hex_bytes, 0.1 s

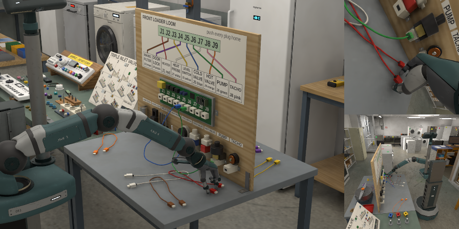R 156 979 1891, 19 96 -19, 70 0 71, 19, tips 16 23 125, 15 70 126, 6 44 74. Base. Camera 995, 0 33 94, 100 1 0

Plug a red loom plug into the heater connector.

800800800800800800E52800800800800800800800800800800800800
